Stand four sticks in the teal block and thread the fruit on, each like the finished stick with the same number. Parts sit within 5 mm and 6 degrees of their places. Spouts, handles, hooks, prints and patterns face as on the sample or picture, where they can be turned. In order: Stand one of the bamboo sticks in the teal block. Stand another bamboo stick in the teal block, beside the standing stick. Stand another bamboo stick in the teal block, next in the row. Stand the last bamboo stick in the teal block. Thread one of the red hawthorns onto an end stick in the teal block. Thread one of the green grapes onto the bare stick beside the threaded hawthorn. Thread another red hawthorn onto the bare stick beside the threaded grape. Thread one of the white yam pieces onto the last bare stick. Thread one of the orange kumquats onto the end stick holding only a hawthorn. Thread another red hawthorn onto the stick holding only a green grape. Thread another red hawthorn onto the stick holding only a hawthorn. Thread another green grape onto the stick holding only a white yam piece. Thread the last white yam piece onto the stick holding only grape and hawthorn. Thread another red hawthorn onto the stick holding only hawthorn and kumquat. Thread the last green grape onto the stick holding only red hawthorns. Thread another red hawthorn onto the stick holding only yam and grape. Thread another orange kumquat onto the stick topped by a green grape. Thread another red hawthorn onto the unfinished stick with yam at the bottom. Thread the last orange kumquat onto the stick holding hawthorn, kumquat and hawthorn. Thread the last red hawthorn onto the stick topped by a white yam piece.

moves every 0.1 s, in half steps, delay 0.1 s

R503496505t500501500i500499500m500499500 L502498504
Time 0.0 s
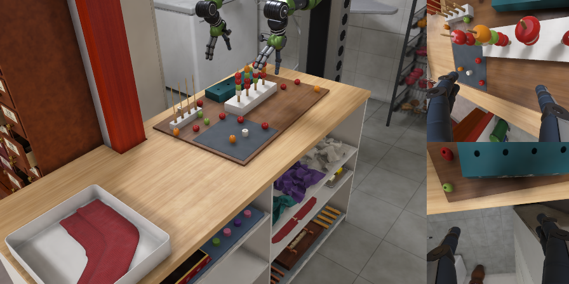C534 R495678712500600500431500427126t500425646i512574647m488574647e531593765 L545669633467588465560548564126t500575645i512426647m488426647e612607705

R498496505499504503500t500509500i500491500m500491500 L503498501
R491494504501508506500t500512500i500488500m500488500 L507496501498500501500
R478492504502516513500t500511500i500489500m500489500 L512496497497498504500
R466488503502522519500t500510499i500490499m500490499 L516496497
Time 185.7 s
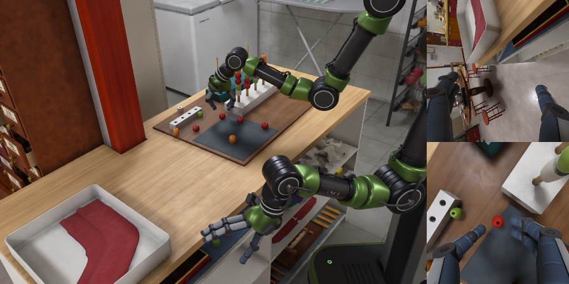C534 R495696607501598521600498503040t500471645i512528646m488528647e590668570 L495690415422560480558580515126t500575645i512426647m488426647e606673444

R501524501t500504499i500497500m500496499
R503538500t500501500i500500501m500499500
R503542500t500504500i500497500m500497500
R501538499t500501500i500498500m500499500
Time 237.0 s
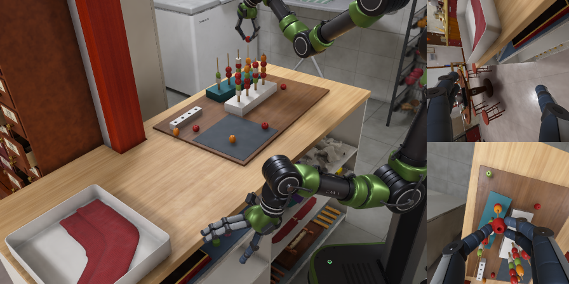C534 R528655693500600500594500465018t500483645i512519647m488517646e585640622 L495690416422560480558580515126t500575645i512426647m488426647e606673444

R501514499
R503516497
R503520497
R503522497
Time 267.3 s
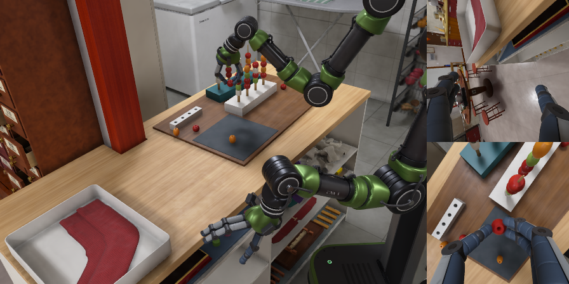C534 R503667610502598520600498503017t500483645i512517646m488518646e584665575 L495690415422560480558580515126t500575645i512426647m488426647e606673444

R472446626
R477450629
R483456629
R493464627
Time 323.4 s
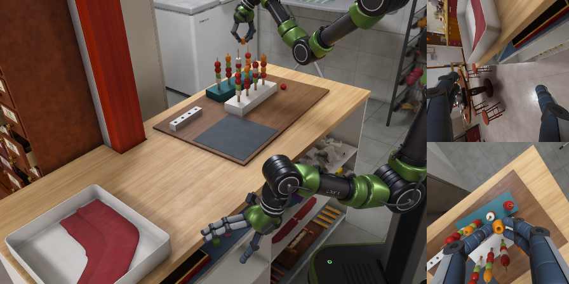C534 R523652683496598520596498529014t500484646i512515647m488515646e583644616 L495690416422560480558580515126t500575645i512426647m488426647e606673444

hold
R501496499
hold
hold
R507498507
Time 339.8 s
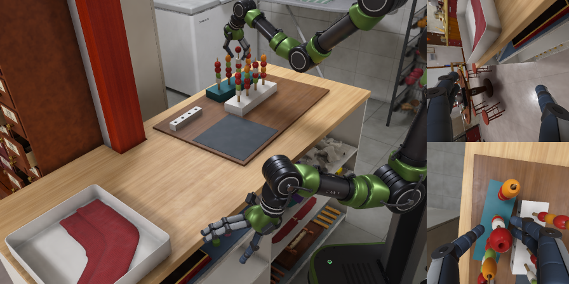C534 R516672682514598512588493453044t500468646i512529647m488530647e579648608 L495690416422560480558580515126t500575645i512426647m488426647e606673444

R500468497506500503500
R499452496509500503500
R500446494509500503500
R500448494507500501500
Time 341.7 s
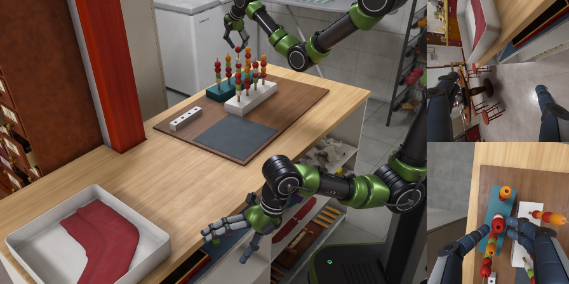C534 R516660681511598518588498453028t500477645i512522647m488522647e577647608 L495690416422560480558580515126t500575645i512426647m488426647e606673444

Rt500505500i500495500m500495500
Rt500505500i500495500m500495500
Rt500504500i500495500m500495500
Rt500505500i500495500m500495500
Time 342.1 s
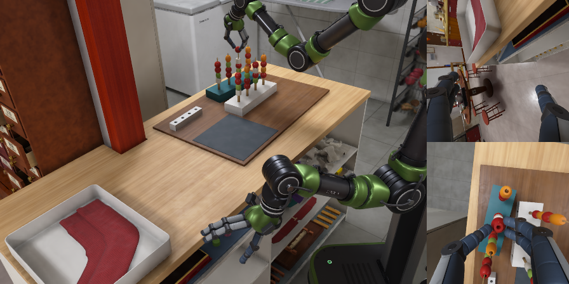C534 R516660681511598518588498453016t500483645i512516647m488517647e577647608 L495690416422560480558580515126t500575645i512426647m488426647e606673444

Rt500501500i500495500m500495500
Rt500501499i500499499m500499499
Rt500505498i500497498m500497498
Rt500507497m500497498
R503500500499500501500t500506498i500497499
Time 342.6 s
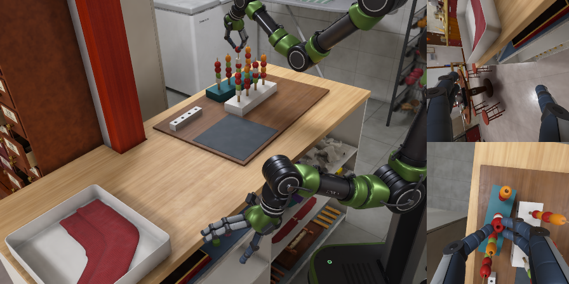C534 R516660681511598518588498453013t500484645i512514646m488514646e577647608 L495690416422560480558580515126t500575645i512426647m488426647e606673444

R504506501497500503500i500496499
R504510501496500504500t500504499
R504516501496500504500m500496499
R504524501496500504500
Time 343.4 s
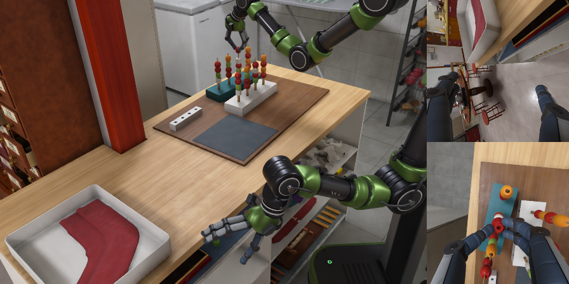C534 R516662681508598516588501453012t500486644i512515646m488514646e579648608 L495690415422560480558580515126t500575645i512426647m488426647e606673444

hold
hold
hold
R504526501
R504530501494500500500
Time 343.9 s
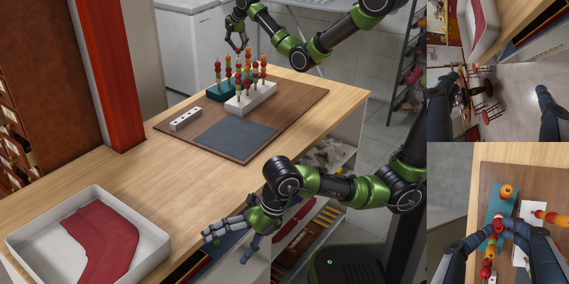C534 R516663681508598516588501453012t500486644i512515646m488515646e579648608 L495690415422560480558580515126t500575645i512426647m488426647e606673444

R504536501
R504540501492500500500
R504544501492500500500
R504546501490500502500
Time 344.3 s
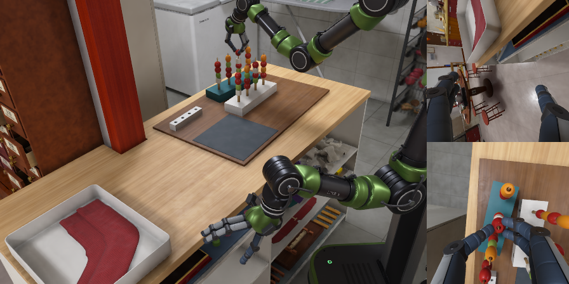C534 R516666682507599513588500453012t500486644i512515646m488515646e579648608 L495690415422560480558580515126t500575645i512426647m488426647e606673444

R504542501492500500500
R504538501
R504530501494500500500
hold
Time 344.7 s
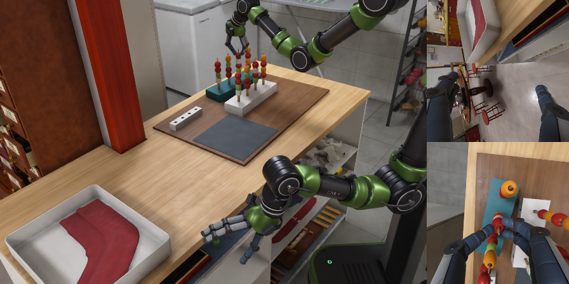C534 R516669682507599510588499453012t500486644i512515646m488515646e580648609 L495690415422560480558580515126t500575645i512426647m488426647e606673444

hold
hold
R503514500t500503499i500496499m500497499
R504506499t500501500i500499500m500499500
R504502499t500499500i500501500m500501500
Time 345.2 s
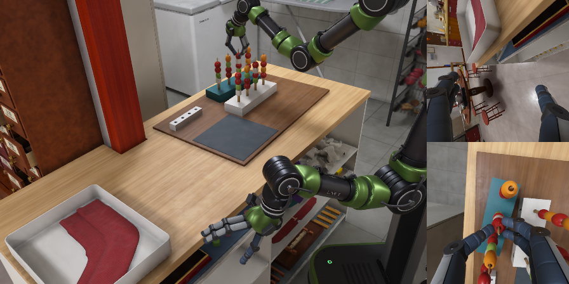C534 R516669682506599509588499453012t500486644i512515646m488515646e580648609 L495690415422560480558580515126t500575645i512426647m488426647e606673444

R506498500499500499500t500498500i500502500m500502500
R513490501499496499500t500496500i500503500m500504500
R525478503500492500500t500495500i500505500m500505500
R545460508500482500500t500486501i500513500m500513500
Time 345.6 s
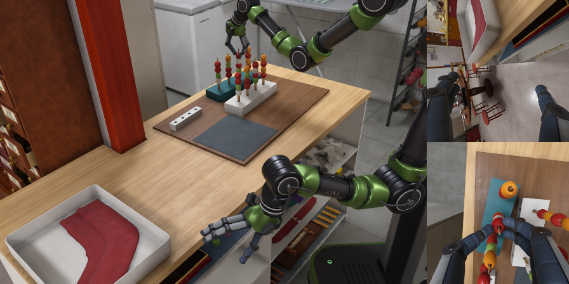C534 R517668682507599509589498454017t500483644i512518647m488518646e580648609 L495690416422560480558580515126t500575645i512426647m488426647e606673444

R564448512500474500500t500488501i500511500m500510500
R579442513500464500500t500492501i500507500
R589448515500460500500
R598460514500458500500
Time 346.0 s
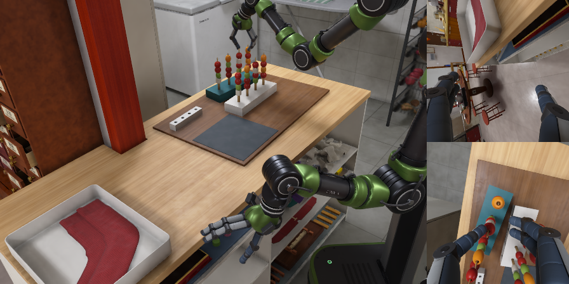C534 R527660684505599510595498468040t500471645i512528647m488528646e585648613 L495690416422560480558580515126t500575645i512426647m488426647e606673444

R602472516500458500500
R602484519500458500500
R599494521500462500500
R584502517499472499500
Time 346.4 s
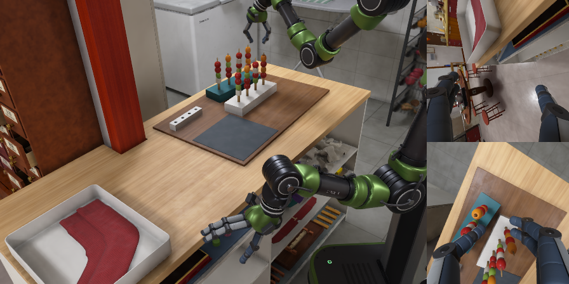C534 R541656687503599511599498489040t500471645i512528647m488528646e592649616 L495690416422560480558580515126t500575645i512426647m488426647e606673444

R564508512499482499500
R538508507499490499500
hold
hold
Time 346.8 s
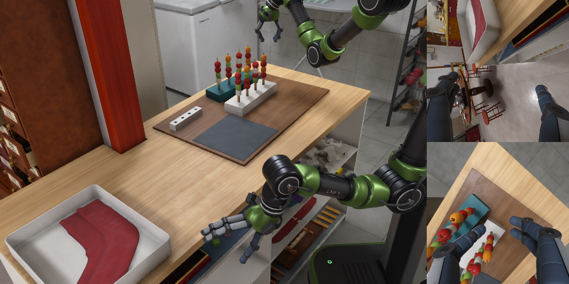C534 R553657690502599511600498502040t500471645i512528647m488528646e598649618 L495690416422560480558580515126t500575645i512426647m488426647e606673444

hold
hold
R490496493503502500500
R474494486506506500500
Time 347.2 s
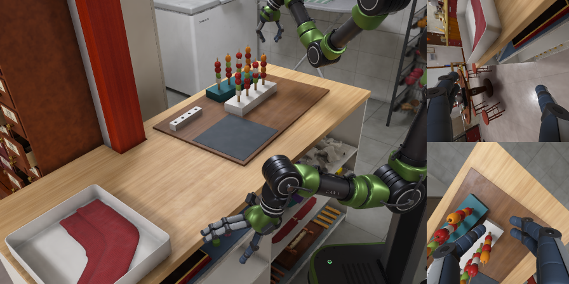C534 R553657690502599511600497503040t500471645i512528647m488528646e598649618 L495690416422560480558580515126t500575645i512426647m488426647e606673444

R449490478510512498500
R428490474514518497500
R408492477518526496500
R394500483521530496500
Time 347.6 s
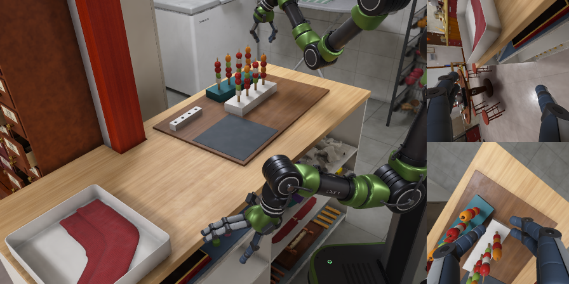C534 R545656687504599516600496496040t500471645i512528647m488528646e594650616 L495690416422560480558580515126t500575645i512426647m488426647e606673444

R388514486523534494500
R391528486524534495500
R408546480523530494500
R425556474521526496500
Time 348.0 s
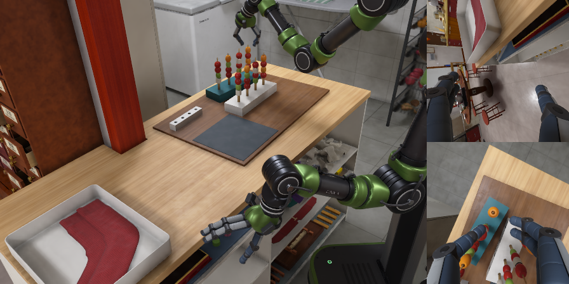C534 R525660685513595528596494474040t500471645i512528647m488528646e582650608 L495690416422560480558580515126t500575645i512426647m488426647e606673444

R449556475517518497500 L503498497
R467546479511512497500
R486528486506506500500
R494512492
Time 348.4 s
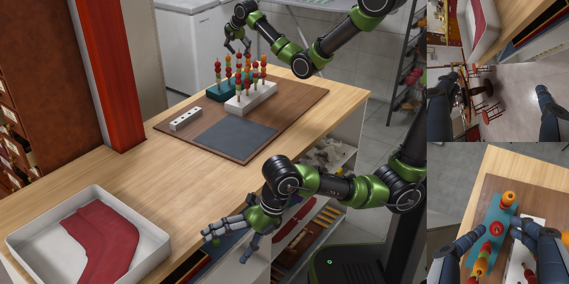C534 R518668682518593533594494465040t500471645i512528647m488528646e580652603 L495690415422560480558580515126t500575645i512426647m488426647e606673444

hold
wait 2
Rt500504500i500496500m500496500
Rt500505500i500495500
Rt500505500i500495500m500496500
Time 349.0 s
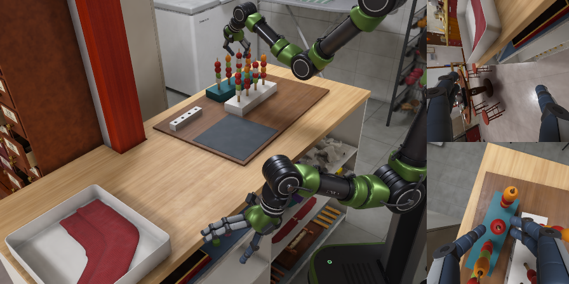C534 R517669681517593533594495465037t500473645i512527647m488527646e580653601 L495690415422560480558580515126t500575645i512426647m488426647e606673444

Rt500505500i500495500m500496500
Rt500505500i500495500m500496500
Rt500505500i500495500m500496500
Rt500505500i500495500m500496500
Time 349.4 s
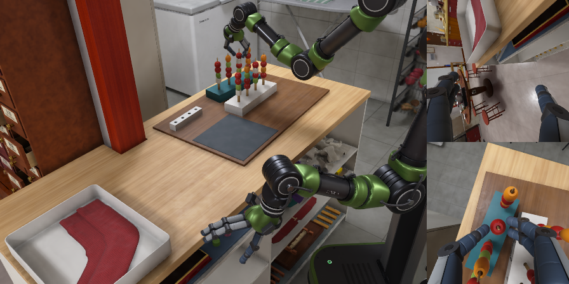C534 R517669681517593533594495465025t500479645i512521647m488522646e580653602 L495690415422560480558580515126t500575645i512426647m488426647e606673444

Rt500505500i500495500m500496500
Rt500505500i500495500m500496500
Rt500501500i500499500m500500501
Rt500504498i500497498m500498499
Rm500497499
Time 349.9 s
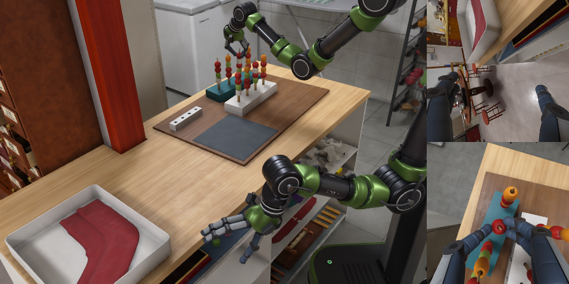C534 R517669681517593533594495465019t500482646i512518647m488520647e580653602 L495690415422560480558580515126t500575645i512426647m488426647e606673444

Rt500506498i500495498m500496498
R501500499t500505499m500496499
R500500497500502500500i500496499
R499502496
R497502497
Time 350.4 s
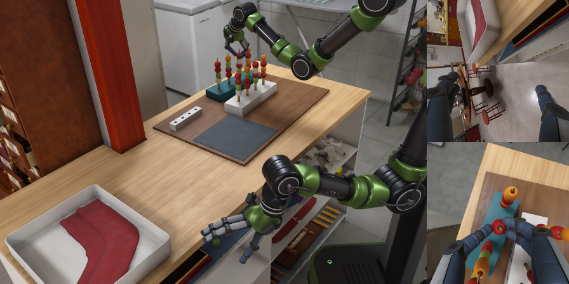C534 R517669681518593533593495464017t500483645i512517646m488519646e580653601 L495690415422560480558580515126t500575645i512426647m488426647e606673444

R497502497
hold
hold
hold
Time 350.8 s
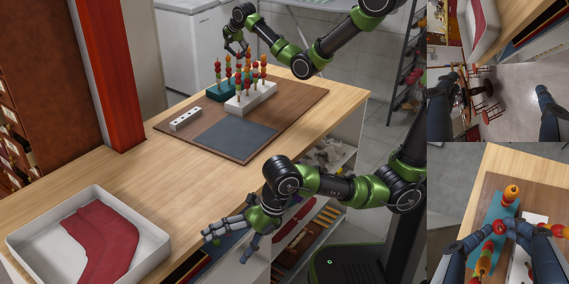C534 R516669681518593533593495464017t500483645i512517646m488519646e579652601 L495690415422560480558580515126t500575645i512426647m488426647e606673444

Rt500503499i500497500m500497499
R501500499t500501500i500499500m500499500
Rt500499500i500501500m500501500
R504498499t500498500i500502500m500502500
R511488503500498500500t500497500i500504500m500504500
R520474508497494500500t500496500i500505500m500505500
R536452515493488501500t500489500i500510500m500509500
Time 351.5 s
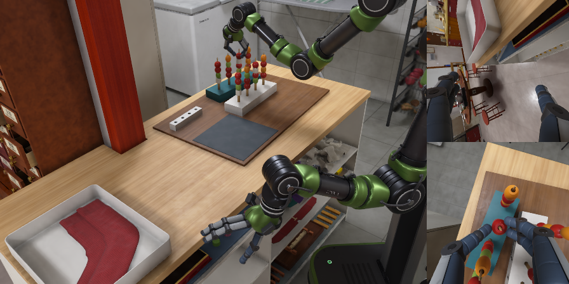C534 R517669681518593533593495465023t500480646i512520646m488522647e579652602 L495690415422560480558580515126t500575645i512426647m488426647e606673444

R551436519487482504500i500508500m500506500
R572430523483474506500
R591436524477470506500
R606454528476466507500
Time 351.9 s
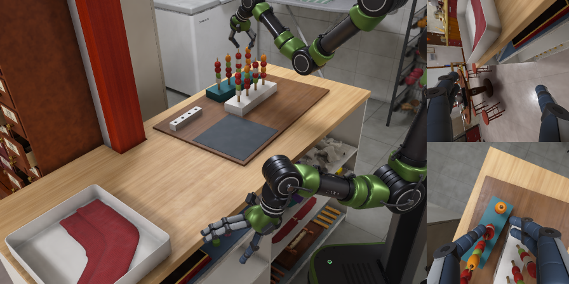C534 R527658685511596527597495478041t500470646i512528647m488528647e584650609 L495690415422560480558580515126t500575645i512426647m488426647e606673444

R612472531475466506500
R613490527477468506500
R606502517479472504500
R588508507484478504500
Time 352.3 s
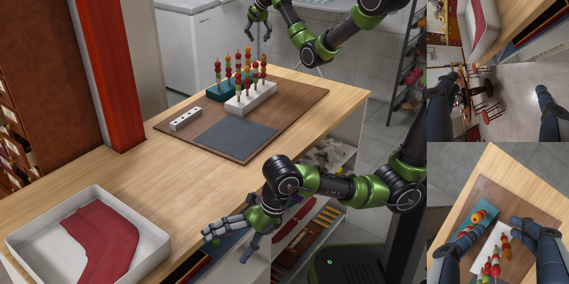C534 R543655689505599517600496495041t500470646i512528647m488528647e591648616 L495690416422560480558580515126t500575645i512426647m488426647e606673444

R566512501490486502500
R538510498
R520504497
L501500499
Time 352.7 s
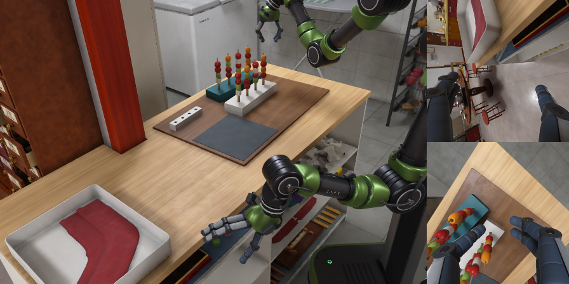C534 R553657690502599511600497503041t500470646i512529647m488528647e598649618 L495690415422560480558580515126t500575645i512426647m488426647e606673444

hold
R501498499
hold
R501498499
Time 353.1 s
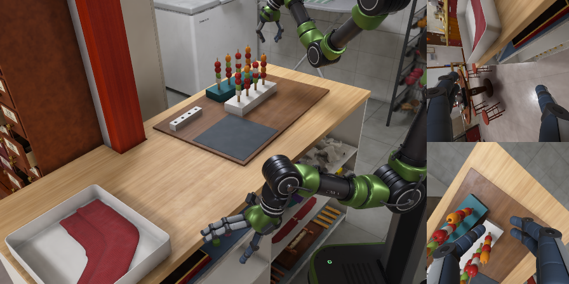C534 R554657690503599511600497503041t500470646i512529647m488528647e598649618 L495690416422560480558580515126t500575645i512426647m488426647e606673444

hold
hold
hold
hold
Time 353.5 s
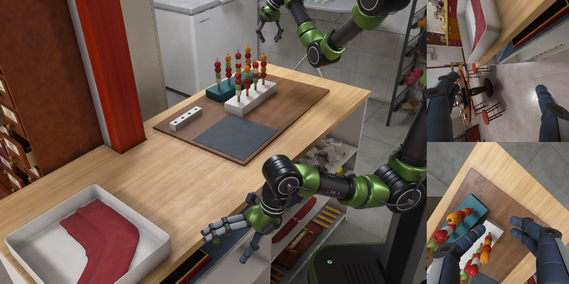C534 R554657690503599511600497503041t500470646i512529647m488528647e598649618 L495690416422560480558580515126t500575645i512426647m488426647e606673444

done
